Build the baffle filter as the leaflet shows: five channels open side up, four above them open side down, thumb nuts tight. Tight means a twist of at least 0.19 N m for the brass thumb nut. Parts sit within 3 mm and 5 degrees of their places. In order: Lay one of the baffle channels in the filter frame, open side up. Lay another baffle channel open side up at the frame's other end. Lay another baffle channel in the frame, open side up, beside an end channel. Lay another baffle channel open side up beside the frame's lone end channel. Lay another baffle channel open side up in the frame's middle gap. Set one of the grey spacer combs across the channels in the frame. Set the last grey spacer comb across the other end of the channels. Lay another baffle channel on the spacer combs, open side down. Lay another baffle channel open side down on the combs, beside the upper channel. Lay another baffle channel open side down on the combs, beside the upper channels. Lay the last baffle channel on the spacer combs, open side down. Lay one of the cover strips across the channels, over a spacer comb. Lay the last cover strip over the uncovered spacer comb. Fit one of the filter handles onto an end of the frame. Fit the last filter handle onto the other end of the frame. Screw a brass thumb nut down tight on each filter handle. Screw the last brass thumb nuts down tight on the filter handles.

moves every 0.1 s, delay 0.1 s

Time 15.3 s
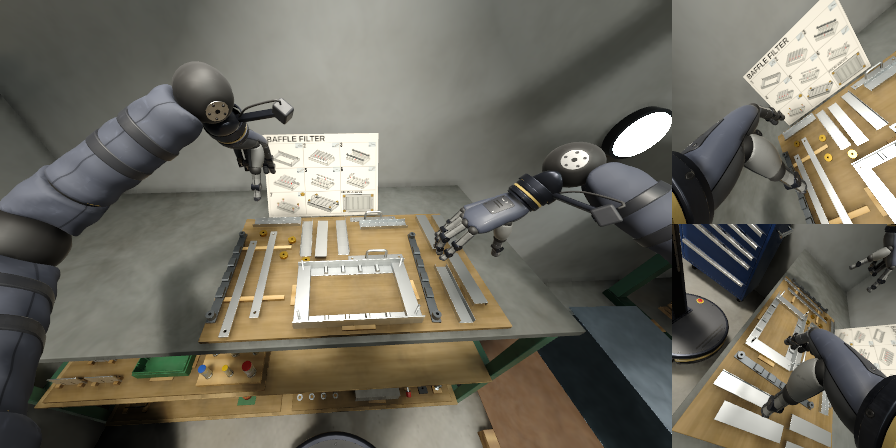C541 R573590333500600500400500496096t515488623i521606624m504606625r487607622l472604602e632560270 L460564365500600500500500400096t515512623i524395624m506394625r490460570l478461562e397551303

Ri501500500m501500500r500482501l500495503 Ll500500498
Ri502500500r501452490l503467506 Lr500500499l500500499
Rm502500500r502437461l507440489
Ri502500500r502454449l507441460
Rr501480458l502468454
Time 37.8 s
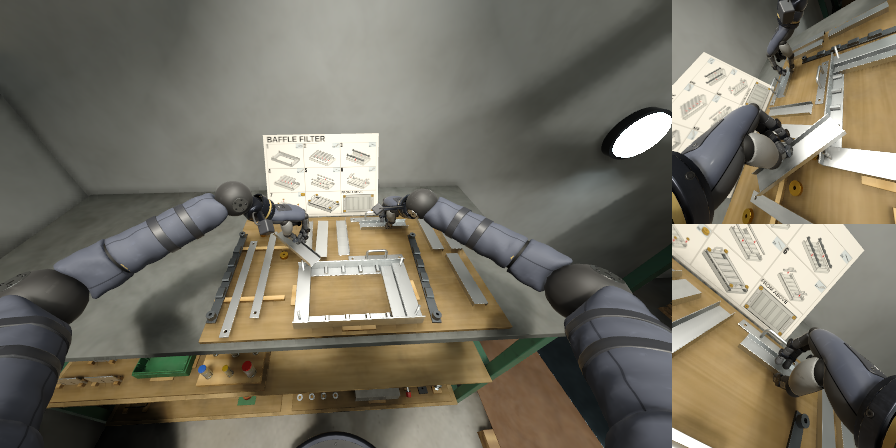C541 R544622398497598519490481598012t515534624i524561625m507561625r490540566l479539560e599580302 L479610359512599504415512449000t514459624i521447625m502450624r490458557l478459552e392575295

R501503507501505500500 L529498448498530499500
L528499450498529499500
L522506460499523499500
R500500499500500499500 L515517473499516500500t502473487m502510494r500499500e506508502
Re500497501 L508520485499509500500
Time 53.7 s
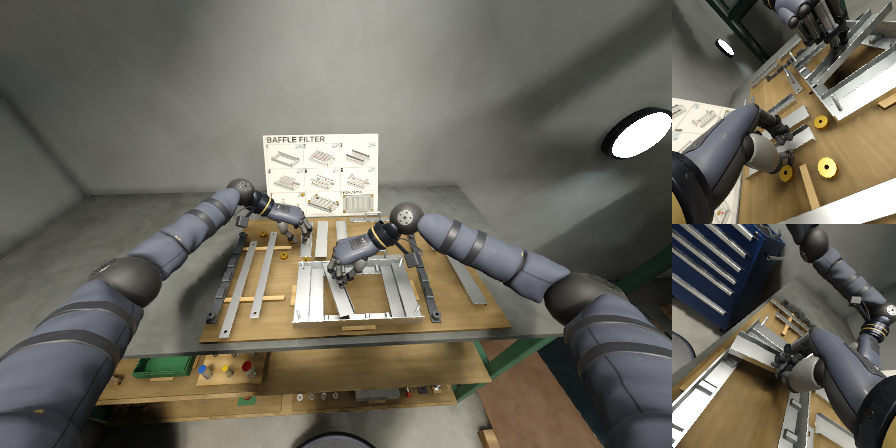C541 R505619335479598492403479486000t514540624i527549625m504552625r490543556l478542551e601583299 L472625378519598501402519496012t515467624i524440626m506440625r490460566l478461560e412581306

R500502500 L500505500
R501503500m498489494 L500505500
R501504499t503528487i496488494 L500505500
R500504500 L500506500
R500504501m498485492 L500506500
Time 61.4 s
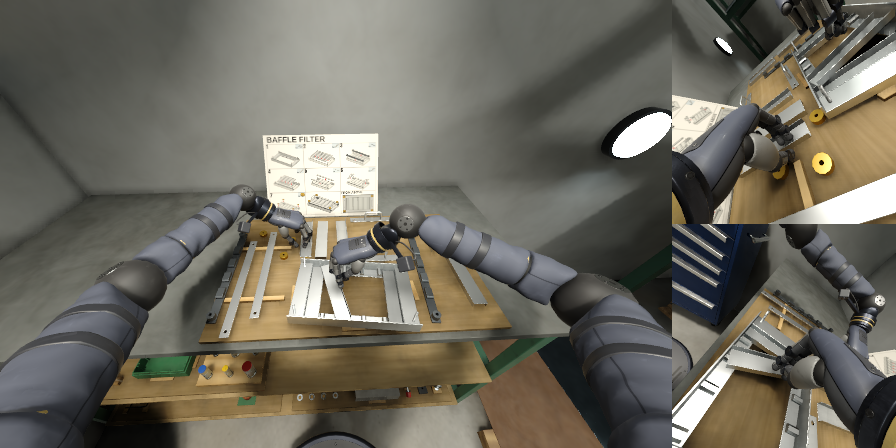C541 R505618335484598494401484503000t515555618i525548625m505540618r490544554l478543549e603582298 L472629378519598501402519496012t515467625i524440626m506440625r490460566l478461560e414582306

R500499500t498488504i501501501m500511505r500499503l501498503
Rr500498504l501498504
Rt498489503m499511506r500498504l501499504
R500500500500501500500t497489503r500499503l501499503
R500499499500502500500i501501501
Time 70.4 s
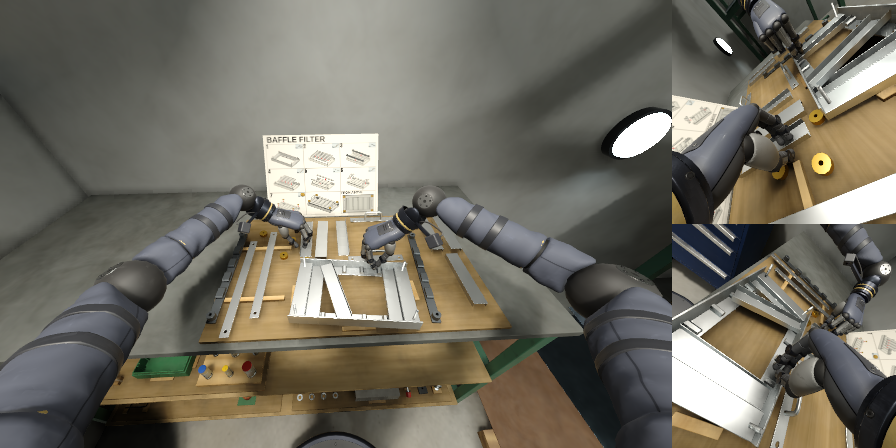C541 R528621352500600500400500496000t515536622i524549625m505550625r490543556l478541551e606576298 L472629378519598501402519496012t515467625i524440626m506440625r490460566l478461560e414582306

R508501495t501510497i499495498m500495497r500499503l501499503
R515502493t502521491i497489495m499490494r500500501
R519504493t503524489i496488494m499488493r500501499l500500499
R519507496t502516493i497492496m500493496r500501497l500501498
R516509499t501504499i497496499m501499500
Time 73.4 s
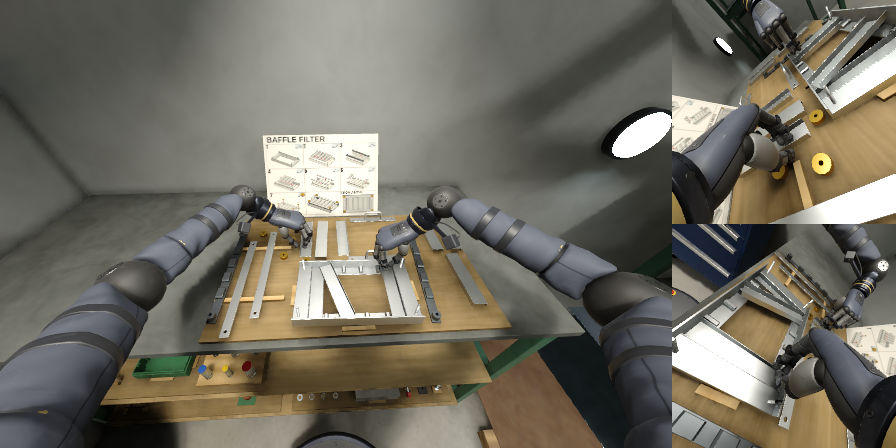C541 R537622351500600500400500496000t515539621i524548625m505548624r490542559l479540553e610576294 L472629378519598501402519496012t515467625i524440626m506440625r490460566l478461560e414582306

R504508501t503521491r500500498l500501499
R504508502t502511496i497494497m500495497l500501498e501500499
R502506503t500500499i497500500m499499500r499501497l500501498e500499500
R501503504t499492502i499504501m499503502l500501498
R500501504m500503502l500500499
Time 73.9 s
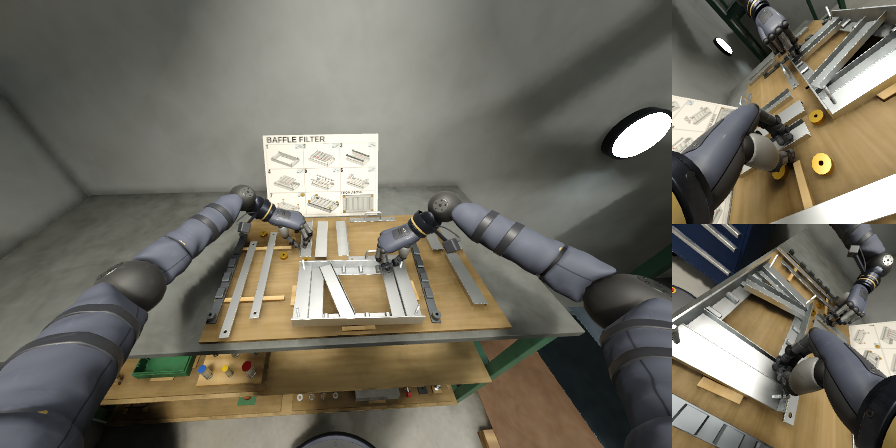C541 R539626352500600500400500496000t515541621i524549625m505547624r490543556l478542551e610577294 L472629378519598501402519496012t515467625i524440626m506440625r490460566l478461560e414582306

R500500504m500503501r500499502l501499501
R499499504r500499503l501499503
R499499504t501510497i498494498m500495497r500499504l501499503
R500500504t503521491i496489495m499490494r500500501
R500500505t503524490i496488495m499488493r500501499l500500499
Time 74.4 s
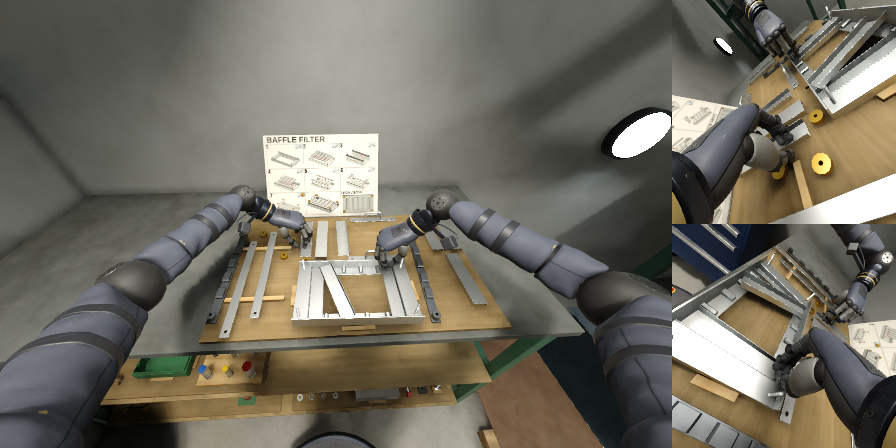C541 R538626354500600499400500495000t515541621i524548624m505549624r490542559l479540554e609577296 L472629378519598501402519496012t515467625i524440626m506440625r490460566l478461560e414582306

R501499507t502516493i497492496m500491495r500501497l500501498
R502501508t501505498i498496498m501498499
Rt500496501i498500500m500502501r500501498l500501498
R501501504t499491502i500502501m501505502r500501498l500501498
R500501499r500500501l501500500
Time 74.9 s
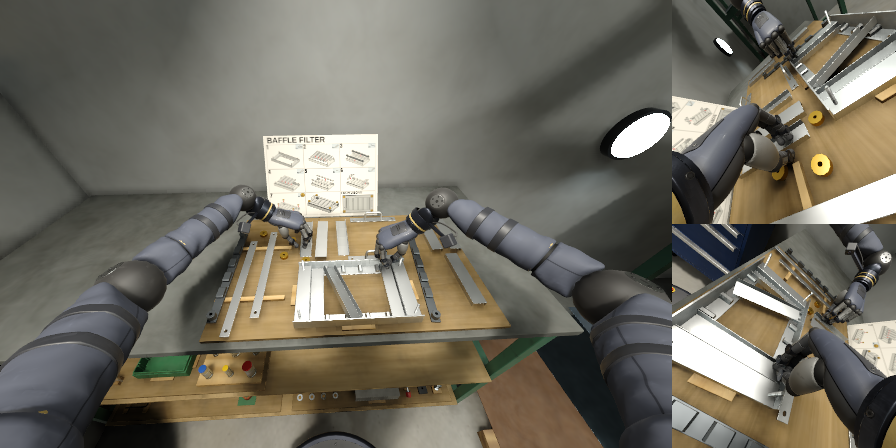C541 R538625356500600500400500495000t516541621i524549625m505546623r490543556l478542551e608577297 L472629378519598501402519496012t515467625i524440626m506440625r490460566l478461560e414583307

R497499494m500504502r500499502l501499502
R493492490i500499500m500502502r500498503l501499503
R491486490t501511497i498494498m499495498r500499503l500499503
R494490494t503522492i496489495m499490494r500500501l500500501
R498497498t503524490i496488494m499489493r500501499l500500499
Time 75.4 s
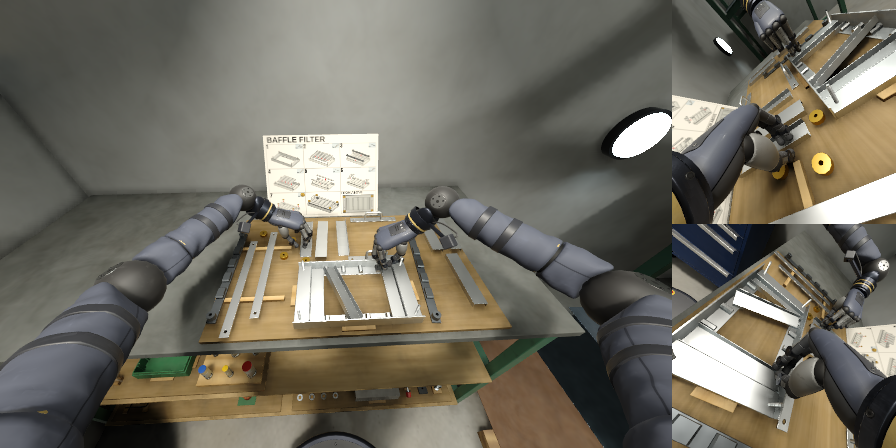C541 R535621351500600500400500496000t515541621i523547625m504547623r490542559l478541554e610576295 L472629378519598501402519496011t515466625i524440626m506440625r490460566l478461560e414582307

Rt502516493i497492496m501493496r500501497l500501498
Rt501505498i498496498m501498499l500501498
R499499499500499501500t499500499i498499499m499500500
R494498496500497502500t498492501i501505501m499509502r500499502l501499501 L500499496
R486497492500495505500t498480503i502519502m500519503r500497504l500499503 L500500492
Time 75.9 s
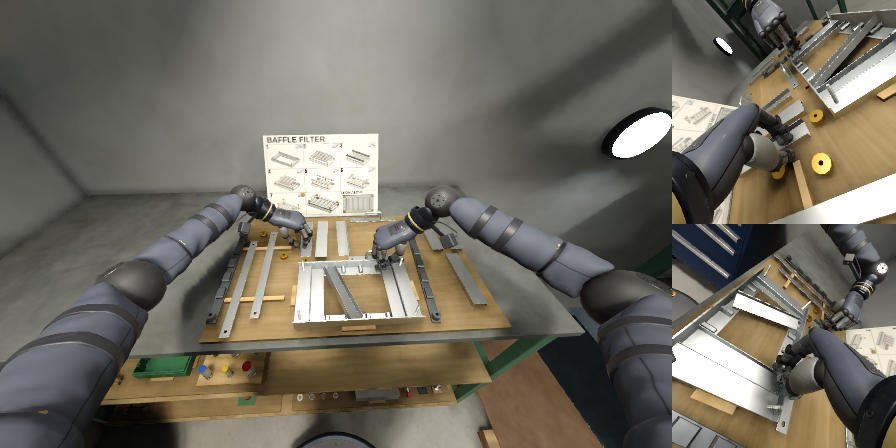C541 R534621351499600500400499494000t516542620i524550625m506547623r490542557l478542552e609576295 L472629378519598501402519496012t515466625i524440626m506440625r490460566l478461560e413583306

R474495485499491509500t498473503i502528502m500531504r500499505l500499505 L499500490
R464494480499487512500i500523500m500523501r500499504l500499504e489510505 L499500490
R458497478498484514500t500488501i499513499m500514500e484513507 L498500492
R459502478497484514500i498504499r500500502l500500502 L497500494
R465504481496487512500t501499501r500500502 L496500497
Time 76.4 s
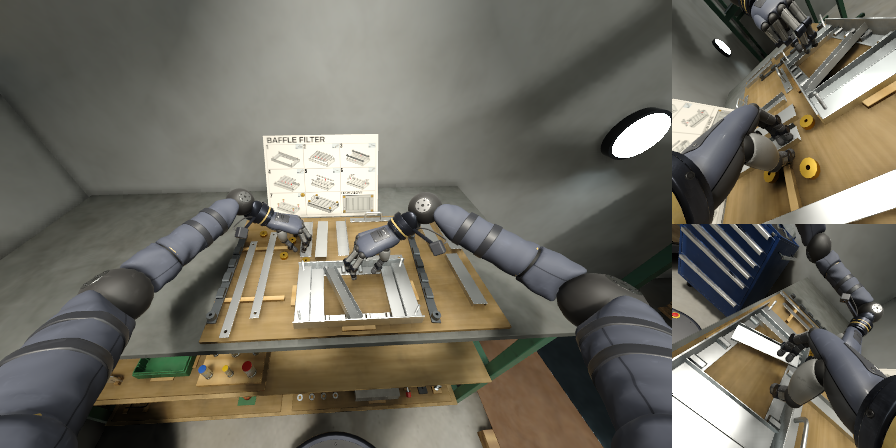C541 R515619340478597494407477471046t514515624i525577626m505577626r490540563l478540557e602583298 L471629373519598501402519496012t515466625i524440626m506440625r490460566l478461560e408584303

R473505486497490510500t501501500r500500502l501500502 L496500498
R483505491498493507500m501500500r500500502l501500501 L495499499
R490504494499496503500r500500502 L495499499
Rl500499501 L496500500
R499501499 L498500500
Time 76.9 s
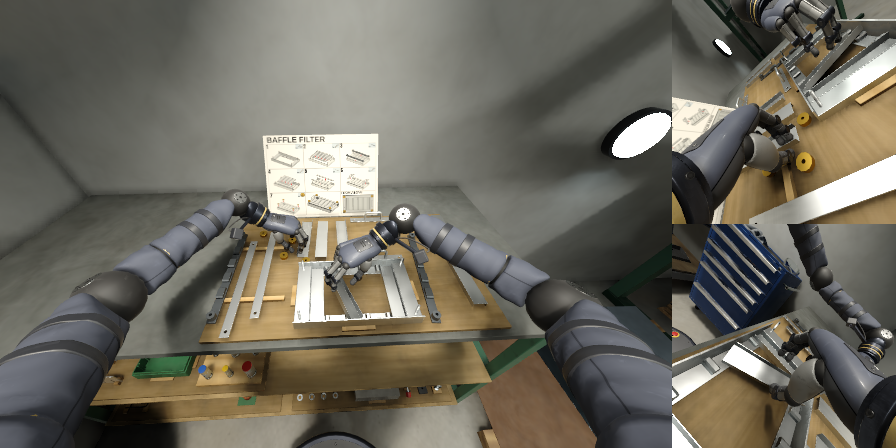C541 R506621335469594488414466461046t515516624i524577626m506577626r490540566l479540559e596588300 L469629373519598501402519496012t515466625i524440626m506439625r490460566l478461560e407584302

R500501500500500501500 L500498500
L501496501
R500500500500500500500 L503491503
L505488505
L507488507
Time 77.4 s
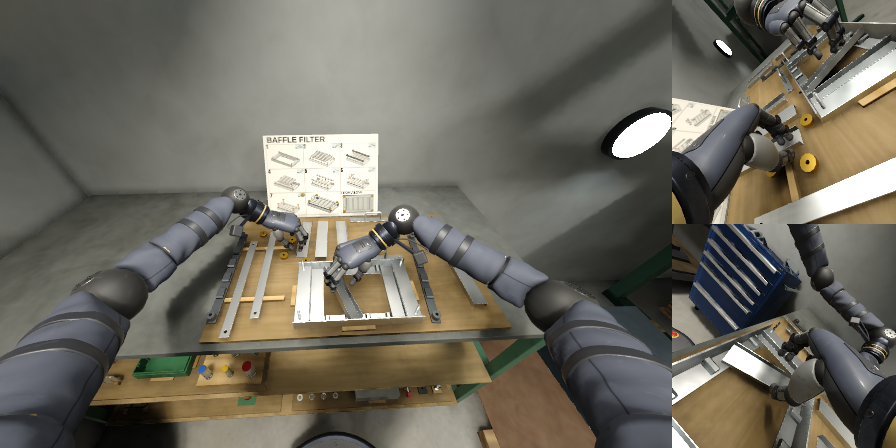C541 R506622335468594488414466462046t515516624i524577626m506577626r490540566l478539560e596588299 L470626374519598501402519496012t515466625i524440626m506439625r490460566l478461560e408583303

L508490508
L506494506
hold
R500499500
hold
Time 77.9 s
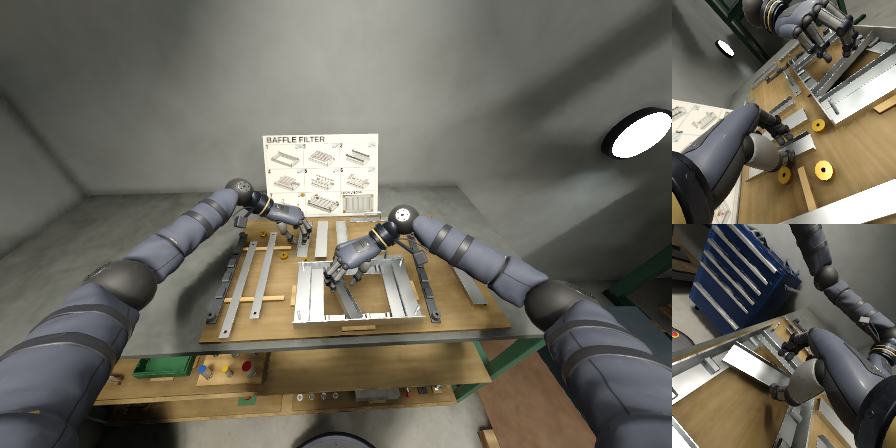C541 R506622335468594488414466461046t515516624i524577626m506577626r490540566l478539560e596588299 L472623376519598501402519496012t515466625i524440626m506439625r490460566l478461560e411581305

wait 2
R500501500
R500503500
R500504500
R500505500
R500506500
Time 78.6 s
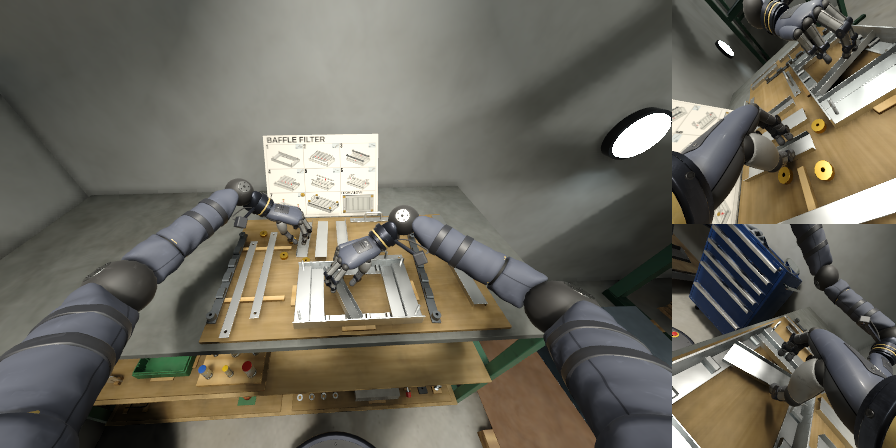C541 R506623336468594488414466461046t515516624i524577626m506577626r490540566l478539560e596589299 L472623376519598501402519496012t515466625i524440626m506439625r490460566l478461560e411581305

R500506499
R500505499
R500505500
R500506500
R500506500
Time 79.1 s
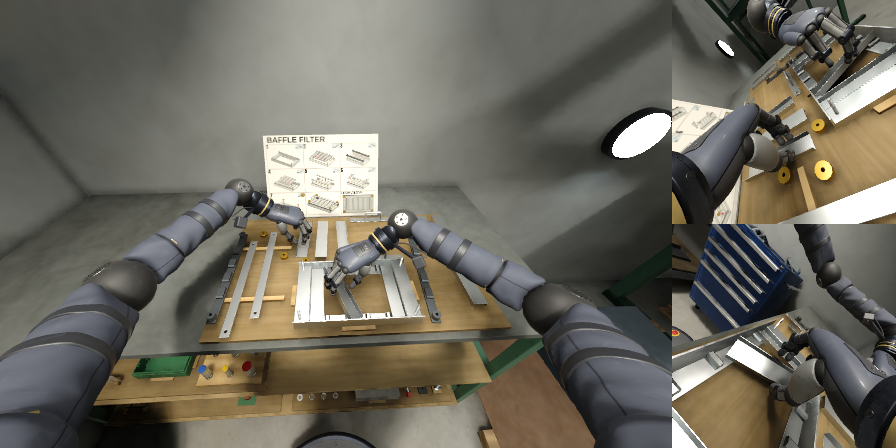C541 R506626336468594488414466462046t515516624i524577626m506577626r490540566l478539560e595590299 L472623376519598501402519496012t515466625i524440626m506439625r490460566l478461560e411581305

R500504500
hold
hold
Ri500498500m500498500
Rt500504501i500494500m500494500 L502500501500501503500t500509500i500492500m500492500
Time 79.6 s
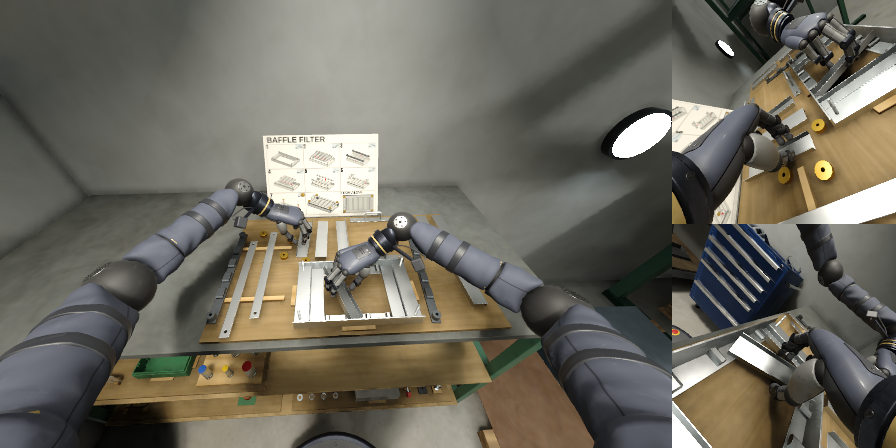C541 R506627336468594488414466462045t515516624i524577626m506577626r490540566l478539560e595591299 L472623376519598501402519496012t515466625i524440626m506439625r490460566l478461560e411581305

Ri500494500 L504500502500502507500t500515500i500485500m500485500
Rt500504501i500493500m500494500 L507500503500503510500
Rt500505500i500493500m500494500 L507501504500504512500
Rt500505500i499493500m500494500 L506501503500504510500
Rt500503499i499497499m500499499 L503501502500502506500
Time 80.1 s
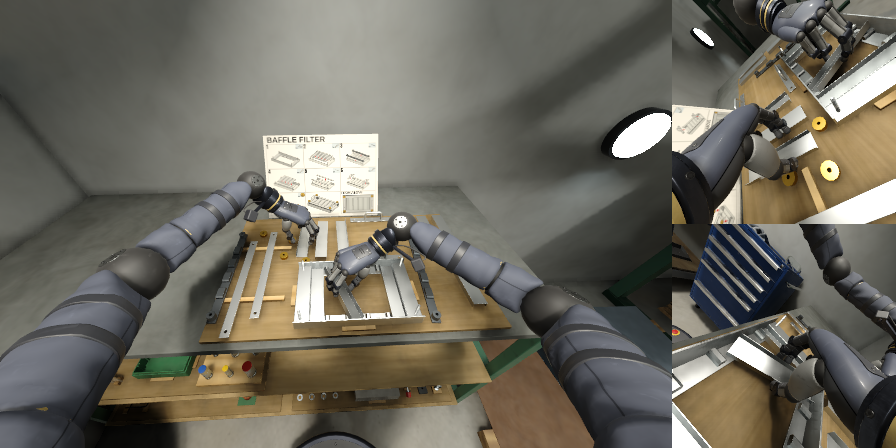C541 R506627336468594488414466461033t515521625i524569626m507569626r490540566l478539560e595591299 L475624378503600500400503501041t515481625i524425626m506425625r490460566l478461560e418576310

Rt501514497i499494498m500495498r500500499l501500499 L501501501500501503500
Rt502525493i498489496m499490495r500500497l501500497
R500497500500498500500t503532489i498485495m499486494
R500493500500497500500t503530490i498484495r500500497
R499489500500497500500t503530490m500486495r500500497l501500497e498492506
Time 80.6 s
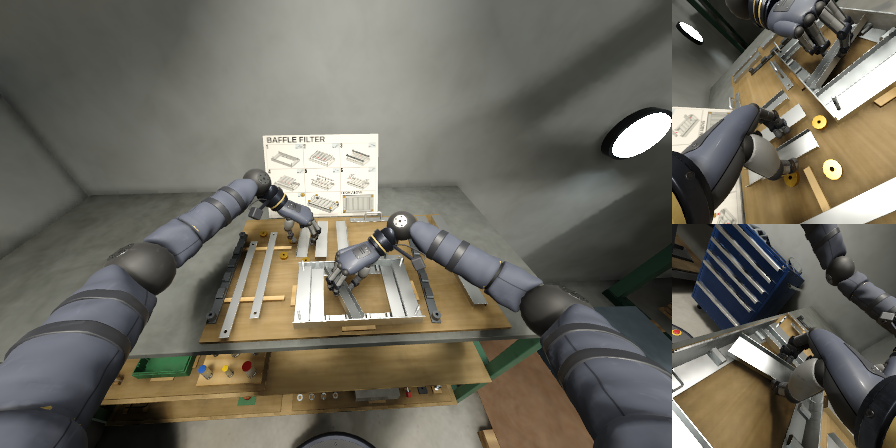C541 R506626335469594487415466460030t515523624i524568625m506568625r490540563l479539557e595590299 L475624378500600500400500502041t515481625i524425626m506425625r490460566l478461560e419576311

R500487500500497500500i498483495
R500487500r500500497
R500486500r500500497l500500498 L500499499
R500487499
R501489500
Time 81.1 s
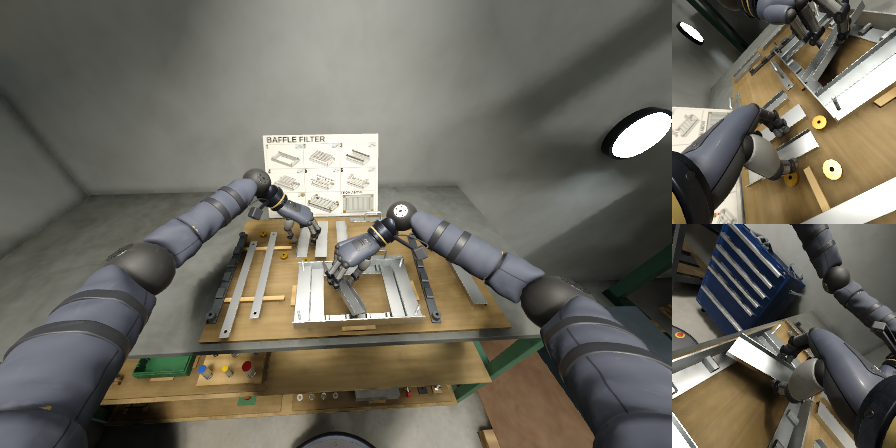C541 R506619335469594486416466457030t515523624i524568625m507568625r491540559l479539553e595587301 L475624378500600500400500502042t515481625i524425626m506425625r490460566l478461560e419576310

R503491500500501498500i498484495r500501498l500501498
R506492500500504497500
R512494499501508494500 L500500500
R518496499502511491500r499501499l500501499
R522498499502513489500
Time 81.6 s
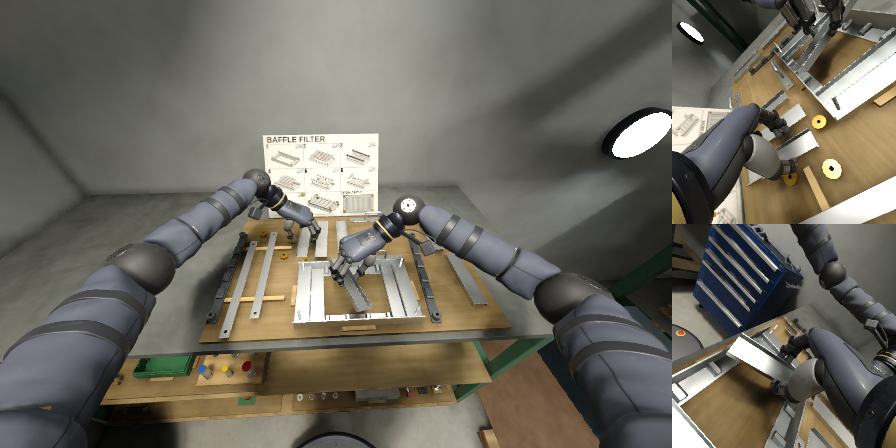C541 R511616335476597490409475466030t515523624i524568625m507568625r490541557l479540551e601583299 L475624378500600500400500502042t515481625i524425626m506425625r490460566l478461560e419576310

R523499500502514488500
R523500500501514488500r500502499l500501500e520483491
R521501501500513489500e516484493
R517503501500511491500
R514506501500508493500
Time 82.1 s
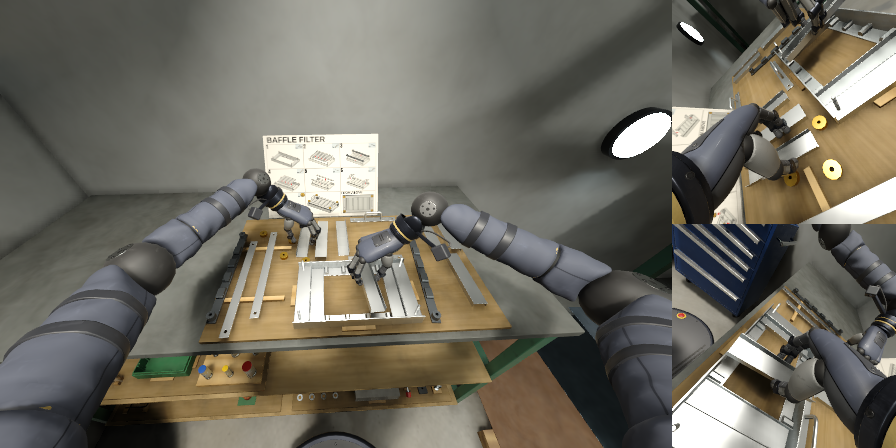C541 R523616336495600495401495490030t515523624i524568625m507568625r490543556l478542551e610575295 L475624378500600500400500502042t515481625i524425626m506425625r490460566l478461560e419576311

R509507500499505495500
R506505500499503497500
R503502500500502498500
hold
hold
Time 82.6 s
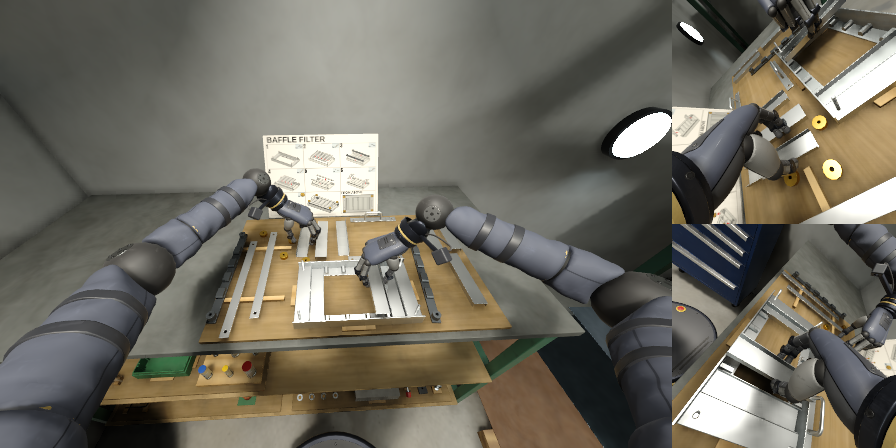C541 R526619336500600495400500496030t515523624i524568625m507568625r490543556l478542551e612575294 L475624378500600500400500502042t515481625i524425626m506425625r490460566l478461560e419576310

hold
R498500500501500500500 L500501500
R497501499 L500503500
R498502499501500500500 L500505499
R500503500 L500505499
R500504500 L500505500
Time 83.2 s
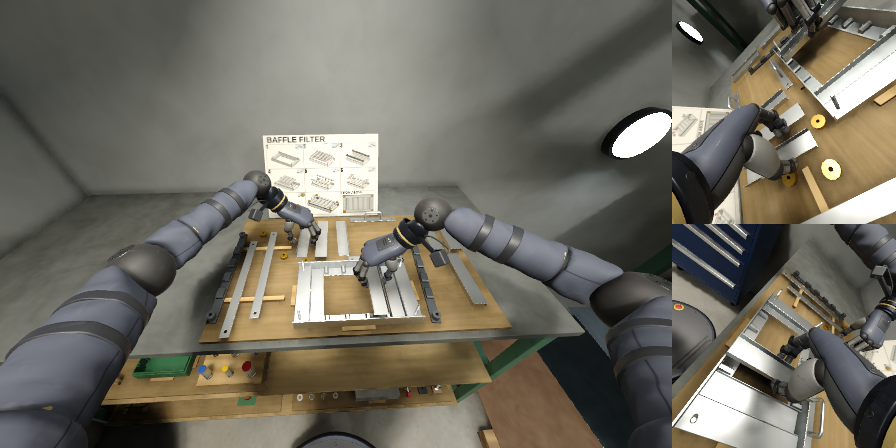C541 R526620336501600496400500496030t515523624i524568625m507568625r490543556l478542551e612575294 L475626378500600500400500502042t515481625i524425626m506425625r490460566l478461560e419577310

R500504500 L500506500
R500504501 L500506500
R500504501 L500505500
R500504501 L500505500
R500504500501500500500 L500505500
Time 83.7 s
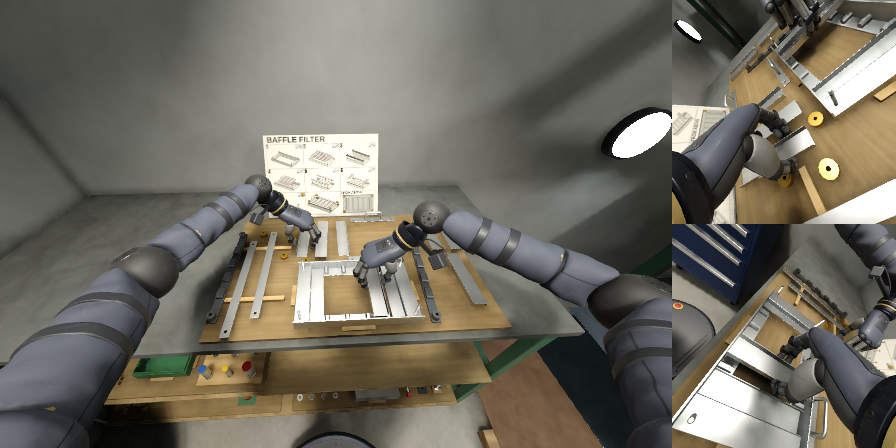C541 R526622337500600496400500496030t515523624i524568625m507568625r490543556l478542551e611576294 L475629378500600500400500502042t515481625i524425626m506425625r490460566l478461560e420578310

R500505499502500500500 L500503500
R500505498503500500500
R500505499503500500500
R501505499503500500500
R501505499 Lm501499501
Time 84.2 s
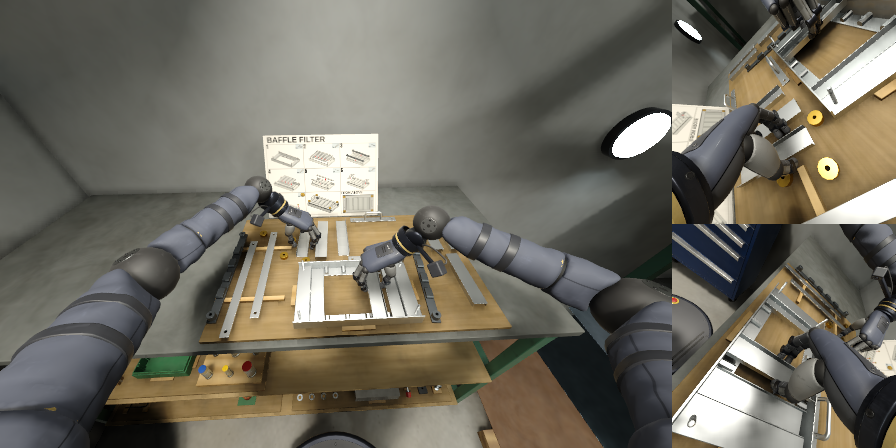C541 R526625336501600501400501496030t515523624i524568625m507568625r490543556l478542551e612577292 L475629378500600500400500502041t515481625i524425626m506426625r490460566l478461560e420578310

R500505499
R500505500
R500505500 Lm500499500
R500505500
R500505500
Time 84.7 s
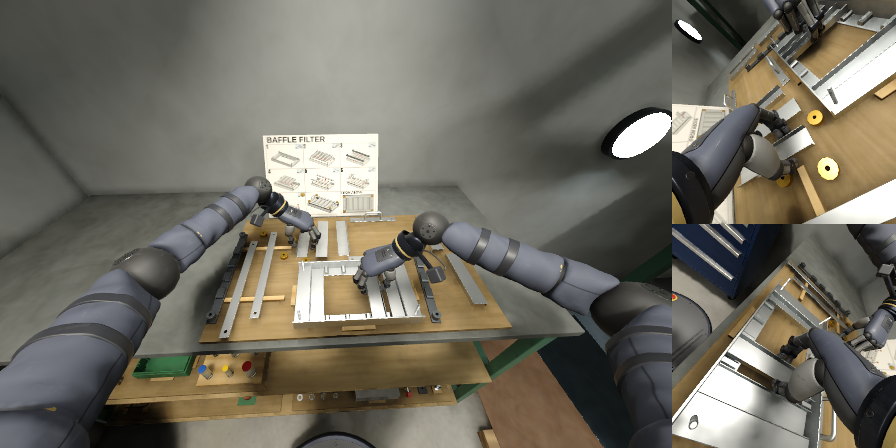C541 R526628336500600501400501496030t515523624i524568625m507568625r490543556l478542551e612579292 L475629378500600500400500502041t515481625i524425626m506425626r490460566l478461560e420578310

R500504500
Lm500499500
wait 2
Rt502520495i499489498m499490497 Lt500494500i500507500m500505500
R499499500t500505499i500497499m500498499
Rt500499500i500501500m500501500 Lt500494500i500507500m500505500
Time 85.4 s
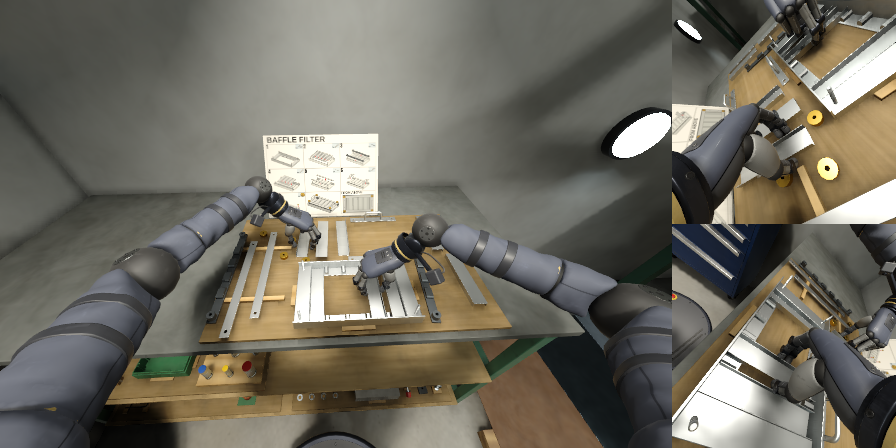C541 R526629336500600501400500496030t515523624i524568626m507569625r490543556l478542551e612579292 L475629378500600500400500502037t515479625i524428626m506427625r490460566l478461560e420578310

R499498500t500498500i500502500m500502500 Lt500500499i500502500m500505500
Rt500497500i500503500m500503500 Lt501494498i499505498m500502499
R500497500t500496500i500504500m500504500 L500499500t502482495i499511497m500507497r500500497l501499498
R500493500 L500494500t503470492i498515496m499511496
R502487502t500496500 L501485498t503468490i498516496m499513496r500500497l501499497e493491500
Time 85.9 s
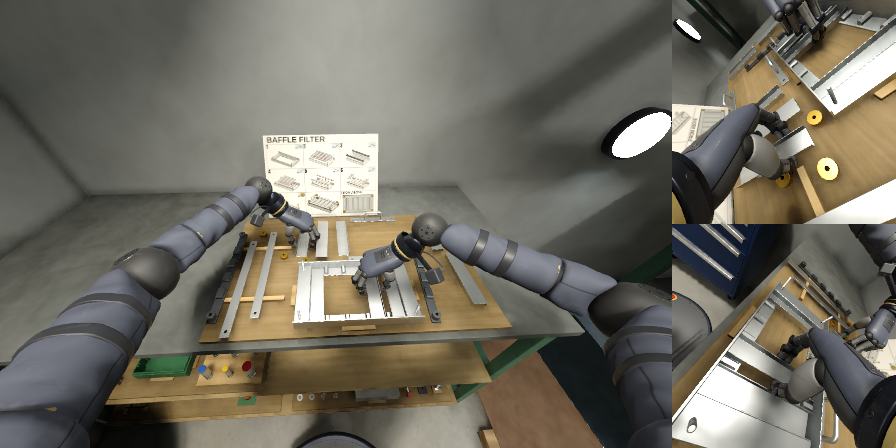C541 R525628336500600501400500496038t515520624i524573626m507573625r490543556l478542551e612578292 L475629378500600500400500502031t515477624i524431625m507431625r490460565l479461559e420578310

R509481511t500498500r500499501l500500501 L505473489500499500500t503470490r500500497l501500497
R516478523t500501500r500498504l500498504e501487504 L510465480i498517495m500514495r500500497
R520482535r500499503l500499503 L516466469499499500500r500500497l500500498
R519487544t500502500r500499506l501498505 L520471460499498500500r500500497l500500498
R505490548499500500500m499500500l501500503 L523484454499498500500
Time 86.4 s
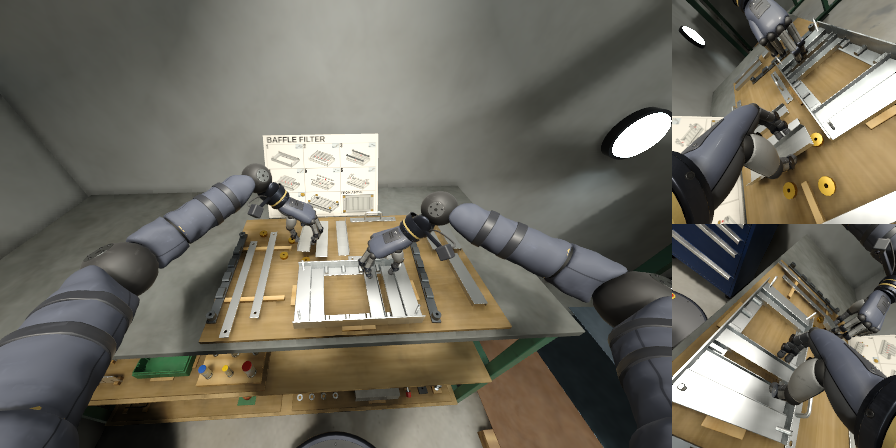C541 R533618348500600501400500496041t515518624i524574626m507574626r490542559l478540554e610574296 L480614367500600499400500501030t515476624i524431626m507430625r490460561l479460555e409573307

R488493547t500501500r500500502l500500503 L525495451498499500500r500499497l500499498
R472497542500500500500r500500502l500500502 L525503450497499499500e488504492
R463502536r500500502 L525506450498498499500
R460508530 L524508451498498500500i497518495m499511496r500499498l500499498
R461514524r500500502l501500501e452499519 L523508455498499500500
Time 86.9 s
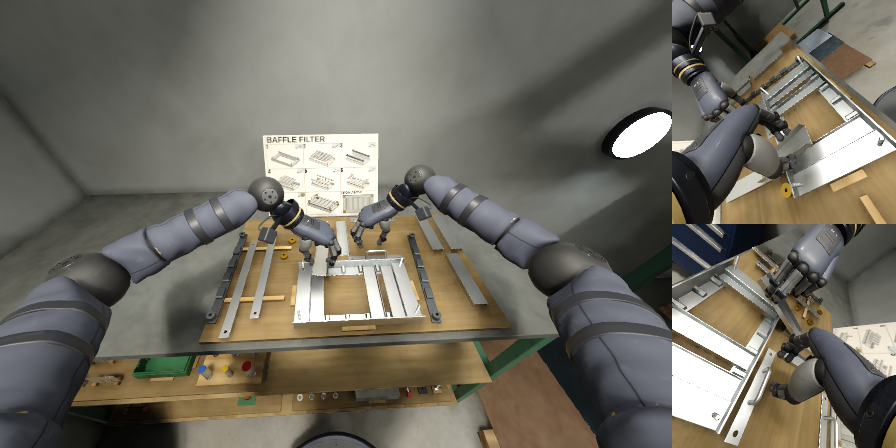C541 R522617371500600500400500496040t515519624i524574626m506574626r490541564l478540558e586573310 L494613340500600497400500497029t515475624i524431626m507432625r490459557l478459553e403576303

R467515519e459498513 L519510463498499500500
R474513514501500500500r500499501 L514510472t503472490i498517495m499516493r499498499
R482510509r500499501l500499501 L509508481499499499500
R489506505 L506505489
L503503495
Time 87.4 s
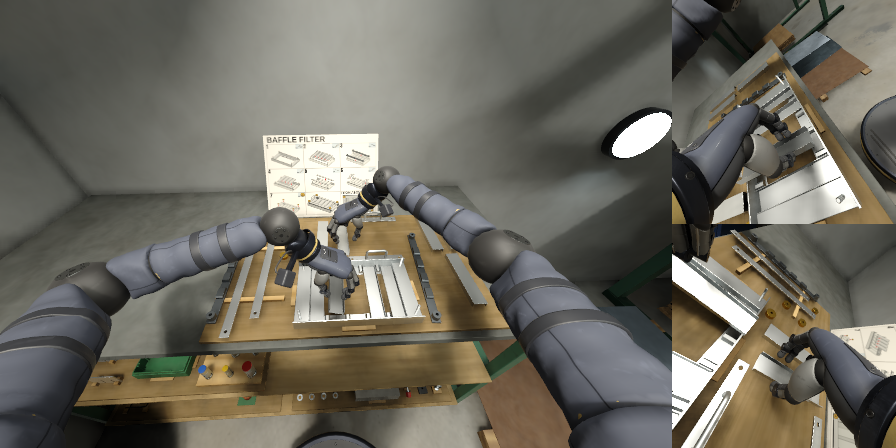C541 R508623379500600500400500496040t515519624i524574626m506574626r490540566l479539559e569573315 L502618324500600495400500495025t514472623i523434626m506430626r490457556l478458551e403579302

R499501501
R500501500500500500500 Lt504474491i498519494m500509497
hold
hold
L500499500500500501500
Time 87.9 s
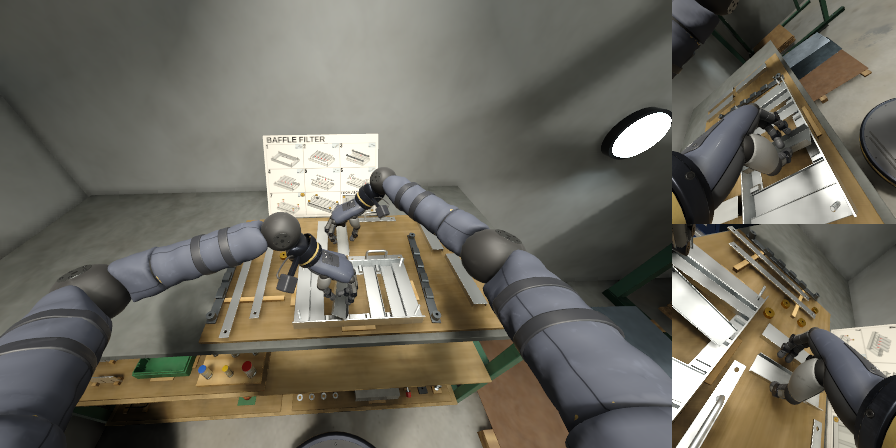C541 R507624379500600500400500496040t515519624i524574626m506574626r490540566l479539560e568573315 L502618324500600495400500495011t513463622i525428627m506446620r490457556l478458551e403580302

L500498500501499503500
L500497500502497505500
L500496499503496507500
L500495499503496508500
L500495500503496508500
